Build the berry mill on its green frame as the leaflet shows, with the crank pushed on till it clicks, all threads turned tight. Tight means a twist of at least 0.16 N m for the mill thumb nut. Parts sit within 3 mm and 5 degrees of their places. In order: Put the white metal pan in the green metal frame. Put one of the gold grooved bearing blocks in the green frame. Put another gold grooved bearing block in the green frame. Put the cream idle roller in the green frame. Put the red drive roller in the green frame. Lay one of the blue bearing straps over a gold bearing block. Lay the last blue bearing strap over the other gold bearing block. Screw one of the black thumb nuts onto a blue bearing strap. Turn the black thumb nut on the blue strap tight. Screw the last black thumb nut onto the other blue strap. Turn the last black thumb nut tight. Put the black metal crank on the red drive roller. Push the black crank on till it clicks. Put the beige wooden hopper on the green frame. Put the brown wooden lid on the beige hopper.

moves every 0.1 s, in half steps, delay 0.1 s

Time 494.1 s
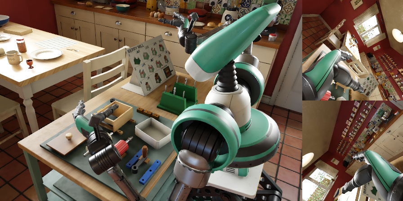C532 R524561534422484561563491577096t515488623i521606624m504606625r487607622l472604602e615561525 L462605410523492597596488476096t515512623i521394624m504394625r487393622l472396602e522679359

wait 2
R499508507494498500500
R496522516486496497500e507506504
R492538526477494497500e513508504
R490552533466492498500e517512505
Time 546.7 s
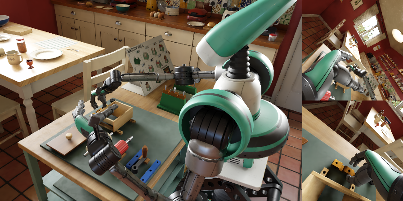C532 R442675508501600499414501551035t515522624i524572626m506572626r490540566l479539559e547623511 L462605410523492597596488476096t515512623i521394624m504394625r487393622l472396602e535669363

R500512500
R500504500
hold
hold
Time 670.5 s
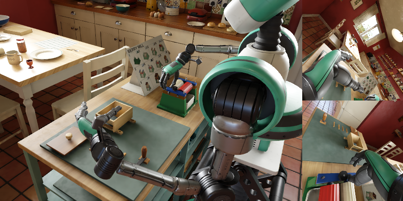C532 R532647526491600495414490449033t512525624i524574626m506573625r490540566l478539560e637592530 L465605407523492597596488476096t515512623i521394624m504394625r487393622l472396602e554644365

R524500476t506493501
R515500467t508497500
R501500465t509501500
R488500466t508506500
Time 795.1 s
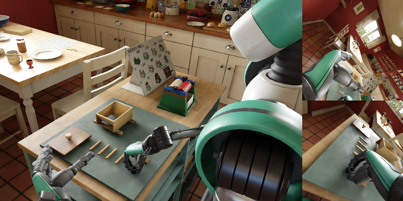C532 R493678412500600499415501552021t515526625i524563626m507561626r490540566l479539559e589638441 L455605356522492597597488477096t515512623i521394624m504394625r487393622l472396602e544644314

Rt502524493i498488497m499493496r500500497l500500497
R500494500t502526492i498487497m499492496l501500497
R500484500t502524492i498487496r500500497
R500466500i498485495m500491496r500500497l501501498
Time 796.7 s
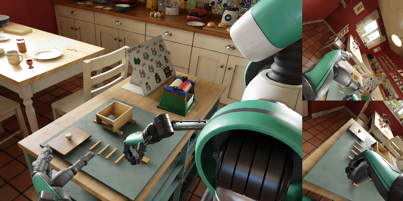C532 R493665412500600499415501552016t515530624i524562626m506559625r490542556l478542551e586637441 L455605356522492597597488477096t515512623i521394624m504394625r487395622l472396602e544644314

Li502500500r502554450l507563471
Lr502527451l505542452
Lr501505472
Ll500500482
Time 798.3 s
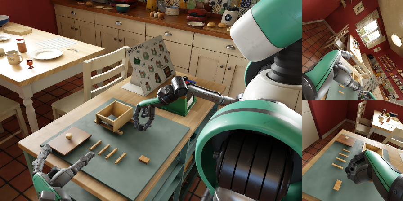C532 R499644440479590463414501551016t515530624i524562626m506559625r490543556l478542551e610627460 L455605356522492597597488477096t515512623i524395624m506394625r490460566l478461560e544644314

R521436590466500520500
R519438586468500519500
R516444580469500517500
R513456563475500514500
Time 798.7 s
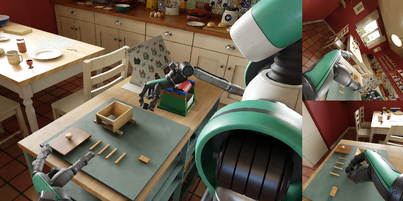C532 R503631458467575443414501551016t515530625i523563626m506559625r490543556l478542551e620621464 L455605356522492597597488477096t515512623i524395624m506394625r490460566l478461560e544644314

R509468542482500510500
R506482523490500504500
hold
hold
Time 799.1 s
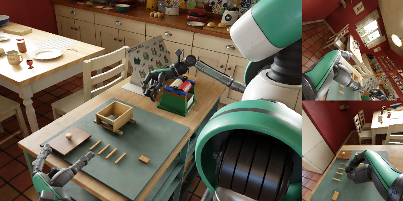C532 R505623468461564433414501551016t515530625i523563626m506559625r490543556l478542551e621620465 L455605356522492597597488477096t515512623i524395624m506394625r490460566l478461560e544644314

hold
hold
B500499500
B501493500
B504481500
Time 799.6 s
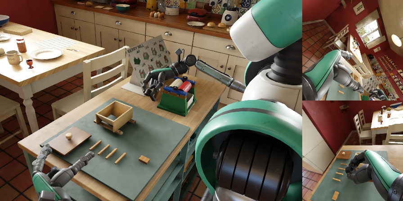C532 R505623468461564433414502551016t515530625i523563626m506559625r490543556l478542551e621620465 L455605356522492597597488477096t515512623i524395624m506394625r490460566l478461560e544644314

B506468500
B508456499
B509448499
B510443499
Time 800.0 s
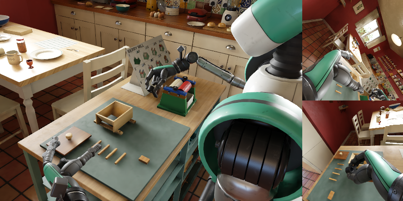C532 R509623478462564434414502551016t515530625i523563626m506559625r490543556l478542551e626620476 L458605366522491597597488477096t515512623i524395624m506394625r490460566l478461560e548644325

Rt503530488i498480492 B511442499
B510445499
B509451500
B507459500
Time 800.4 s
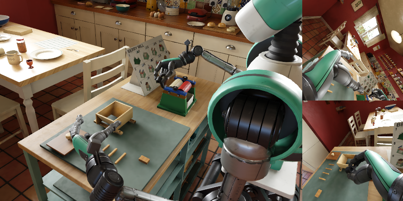C532 R518623503461564433414502551016t514530624i525562626m506559625r490543556l478542551e634620498 L468605390523492597596488477096t515512623i524395624m506394625r490460566l478461560e557644348

B506470500
B503483499
hold
hold
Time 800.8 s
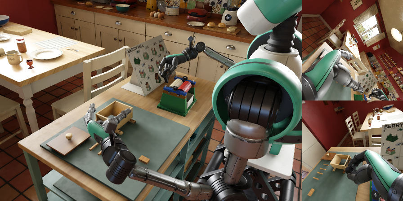C532 R523624516461563433414502551016t514530624i525562626m506560625r490543556l478542551e639620511 L473605404523492597597488477096t515512623i524395624m506394625r490460566l478461560e562644361

B500500501
B501497500
Rt506530488 B501495500
B501494500
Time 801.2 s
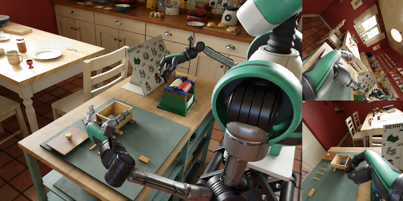C532 R523623514461564434414501551016t514530624i525562626m506560625r490543556l478542551e639620511 L472605402523491597596488477096t515512623i524395624m506394625r490460566l478461560e562644361

B501494500
B501494500
B501494500
B501493500
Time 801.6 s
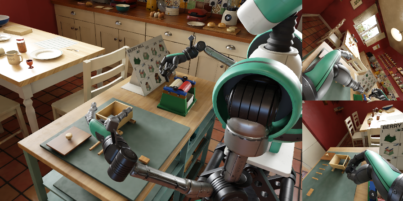C532 R524623518461564433414502552016t515530625i525562626m506559625r490543556l478542551e641620514 L473605405523492597596488476096t515512623i524395624m506394625r490460566l478461560e563644364

B502491500
B502490500
B502490500
B502490500
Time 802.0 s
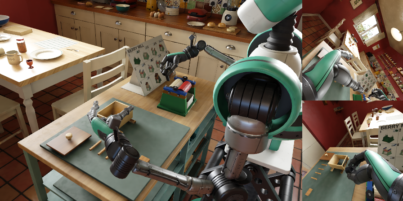C532 R525623521461564433414502551016t515530625i525562626m506559625r490543556l478542551e642620517 L475605409523492597596488476096t515512623i524395624m506394625r490460566l478461560e564644367

B502490500
B502490500
B502489499
B502489500
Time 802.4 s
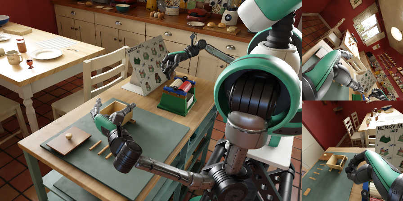C532 R527623525461564433414502551016t515530625i525562626m506559625r490543556l478542551e643620521 L476605412523492597596488476096t515512623i524395624m506394625r490460566l478461560e566644371

B502489500
B502489500
B502489499
Rt506531487i495480492 B502489500
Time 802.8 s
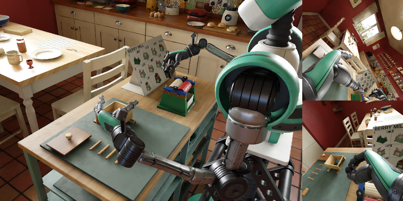C532 R529623530461564434414502552016t515530625i525562626m506559625r490543556l478542551e645620526 L478605418523492597596488476096t515512623i524395624m506394625r490460566l478461560e568644376

B502490500
B502490500
B501490500
Rt504531488m500490495 B501491500
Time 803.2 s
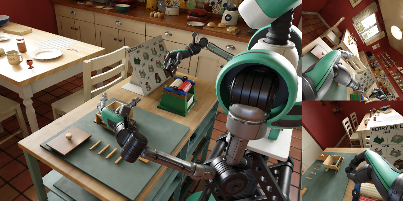C532 R530623534461564434414502552016t516530625i522563626m506559625r490543556l478542551e647620529 L479605421523492597596488476096t515512623i524395624m506394625r490460566l478461560e569644379

B501492500
B502492500
B502493500
B501494500
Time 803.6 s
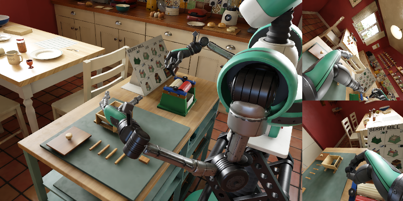C532 R532623537461564434414501552016t517530625i522563626m507558625r490543556l478542551e648620534 L481605425523492597596488476096t515512623i524395624m506394625r490460566l478461560e570644383

Rt502531487 B501495500
B501495500
B501496500
hold
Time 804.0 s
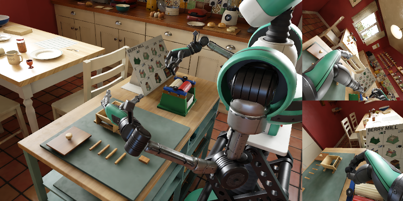C532 R532623539461564434414502552016t516530625i522563626m507559625r490543556l478542551e649620535 L482605427523492597596488476096t515512623i524395624m506394625r490460566l478461560e571644385

B500499500
hold
hold
Rt502530488
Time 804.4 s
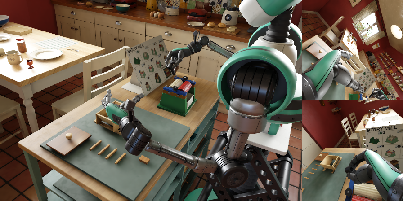C532 R533623540461564434414502552016t516530625i522563626m507559625r490543556l478542551e649620536 L482605427523492597596488476096t515512623i524395624m506394625r490460566l478461560e571644386

hold
hold
hold
hold
hold
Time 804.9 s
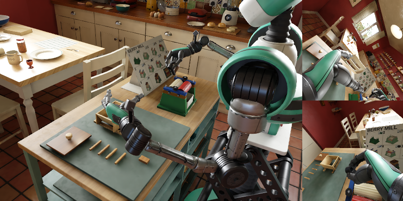C532 R533623540461564434414502552016t516530625i522563626m507559625r490543556l478542551e649620536 L482605428523492597596488476096t515512623i524395624m506394625r490460566l478461560e571644386

Rt501530488
hold
hold
hold
hold
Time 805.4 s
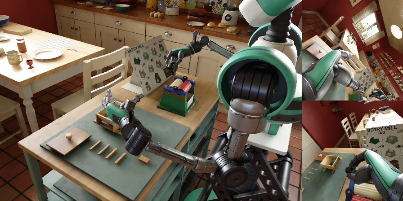C532 R533623540461564434414502552016t514530624i522563626m507559625r490543556l478542551e649620536 L482605428523492597596488476096t515512623i524395624m506394625r490460566l478461560e571644386

Ri499480492m499489495
hold
hold
Rt505530488i495482493m499487494
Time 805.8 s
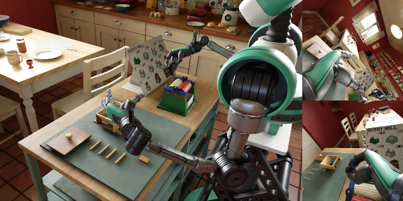C532 R533623540461564434414502552016t512530624i526561626m507560626r490543556l478542551e649620536 L482605428523492597596488476096t515512623i524395624m506394625r490460566l478461560e571644386

hold
Rt509529488
hold
B499498500
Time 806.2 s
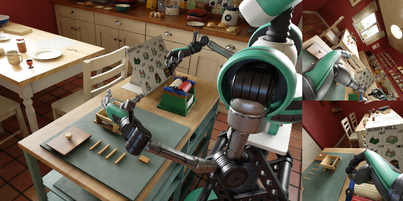C532 R533623540461564434414502552016t511530624i524562626m507561626r490543556l478542551e649620536 L482605428523492597596488476096t515512623i524395624m506394625r490460566l478461560e571644386

B496491500
B491482500
B486472499
B482466499
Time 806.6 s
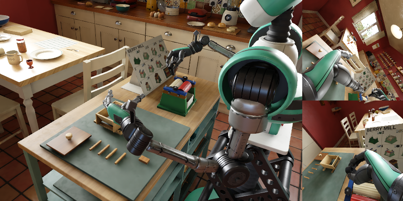C532 R535623541461564434414502552016t514530624i524562626m507560626r490543556l478542551e652620538 L484606429523491597596488476096t515512623i524395624m506394625r490460566l478461560e574644388

B481463499
B482464499
Rt507530488i497481493 B484469499
B488477499
